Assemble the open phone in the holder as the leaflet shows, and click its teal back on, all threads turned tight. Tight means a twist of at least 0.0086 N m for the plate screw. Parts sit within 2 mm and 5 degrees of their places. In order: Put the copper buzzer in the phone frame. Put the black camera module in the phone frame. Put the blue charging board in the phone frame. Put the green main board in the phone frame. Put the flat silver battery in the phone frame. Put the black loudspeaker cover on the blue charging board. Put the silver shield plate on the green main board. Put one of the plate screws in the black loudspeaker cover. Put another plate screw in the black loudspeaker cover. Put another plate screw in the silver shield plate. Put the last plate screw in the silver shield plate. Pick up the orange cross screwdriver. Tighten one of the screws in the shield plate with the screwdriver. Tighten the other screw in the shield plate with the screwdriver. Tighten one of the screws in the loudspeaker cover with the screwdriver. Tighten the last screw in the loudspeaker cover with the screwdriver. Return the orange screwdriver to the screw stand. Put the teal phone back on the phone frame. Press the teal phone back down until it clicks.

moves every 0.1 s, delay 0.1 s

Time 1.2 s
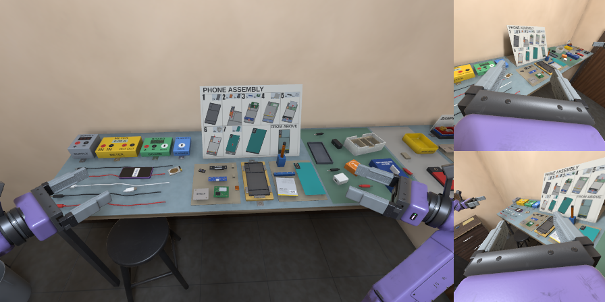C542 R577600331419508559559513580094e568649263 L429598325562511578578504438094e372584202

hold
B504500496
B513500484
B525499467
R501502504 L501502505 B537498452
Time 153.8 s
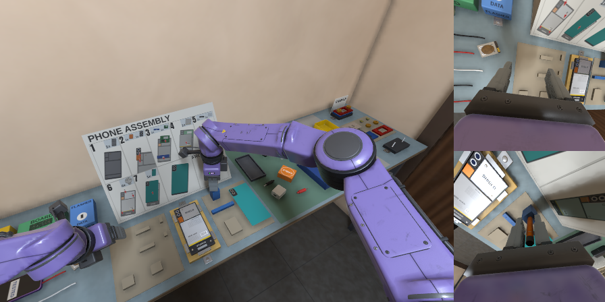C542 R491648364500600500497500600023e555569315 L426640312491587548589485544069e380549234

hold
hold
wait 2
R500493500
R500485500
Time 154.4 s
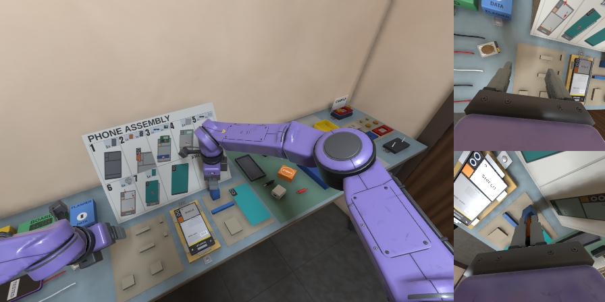C542 R491648364500600500497500600011e555569315 L425640311491587548589485544069e380549234

R500472500
R499464498500501500500
R495464492500504500500
R490471485500508500500
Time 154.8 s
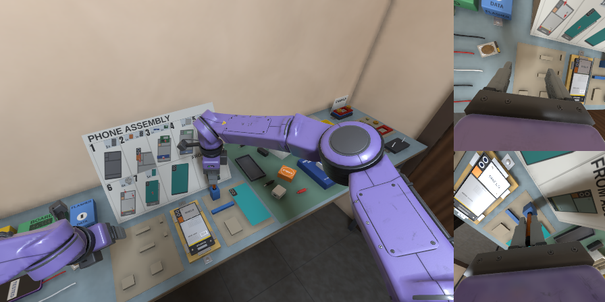C542 R491640364500600500498500600011e556565315 L425640311491587548589485544069e380549234

R486486479500514500500
R484498477500519500500
R484506477500522500500
R485509478499522500500
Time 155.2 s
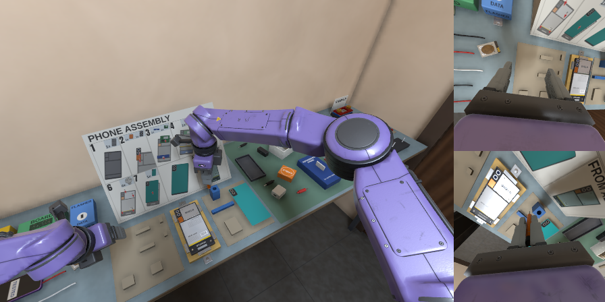C542 R487635357500600500514500599011e556561314 L426640312491587548589485544069e380549234

R485509478499521500500
R486509479500519500500
R486509480500514500500
R487510481500509500500
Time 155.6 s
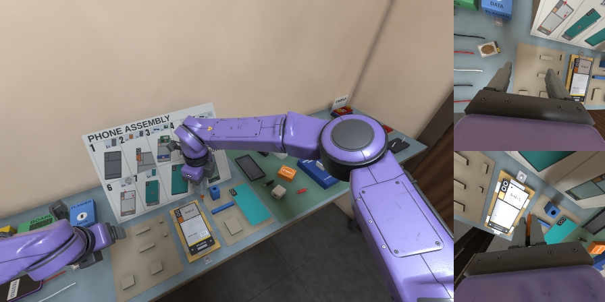C542 R481638349500600500538500592011e554561314 L426640312491587548589485544069e380549234

R490511484
R493511488
R496508494
R498505497
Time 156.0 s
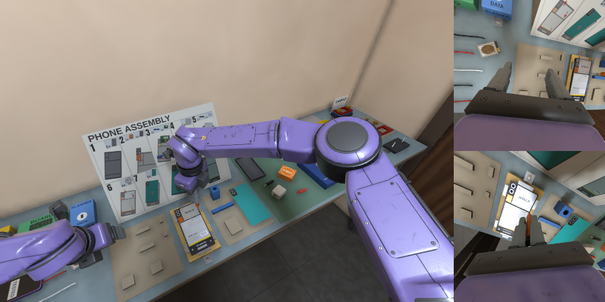C542 R479642345500600500542500591011e552563314 L426640311491587548589485544069e380549234

hold
hold
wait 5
R499504501
R498508501500504500500
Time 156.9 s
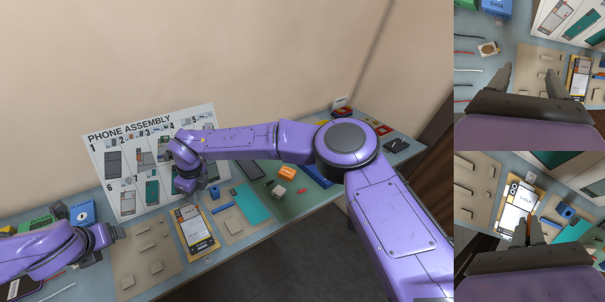C542 R478642345500600500542500591011e552563314 L426640312491587548589485544069e380549234

R498508501500522500500
R500505501500544500500e498501500
R501502501501560500500e500499500
R501502501501567500500
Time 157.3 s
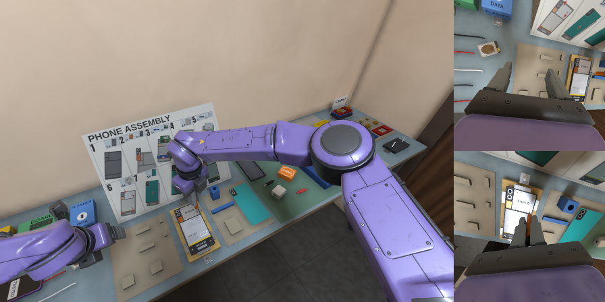C542 R478644345500600500566500575011e551564314 L425640312491587548589485544069e380549234

R501503501500568500500
R501502501500569500500
R502502501500569500500
R502502501501570500500
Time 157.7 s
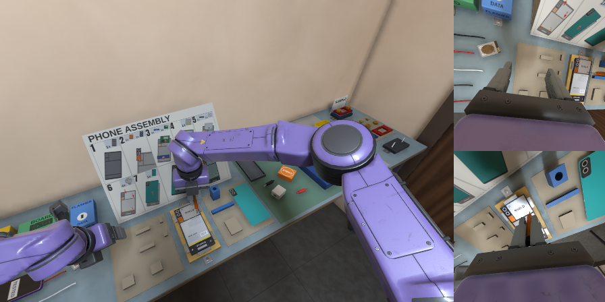C542 R478644345500600500600500508011e552564314 L425640312491587548589485544069e380549234

R502502500500570500500
R502502500500570500500e501499500
R501502499500569500500
R501502499500569500500
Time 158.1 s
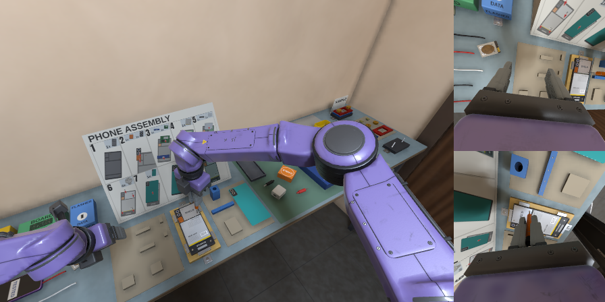C542 R479644345500600500576500435011e553564314 L425640312491587548589485544069e380549234

R501502498500569500500
R501502498500570500500
R500502499500570500500
R500502499499566500500
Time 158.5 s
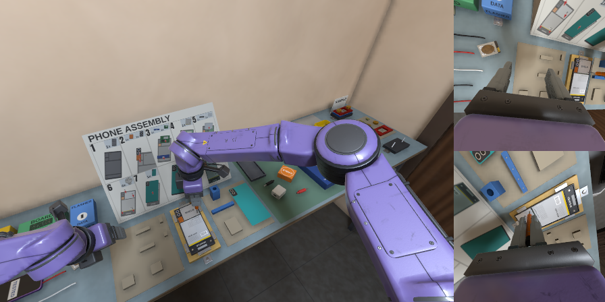C542 R479644345500600500507500400011e553564315 L426640312491587548589485544069e380549234

R500502499499548500500
hold
R500502500500510500500
hold
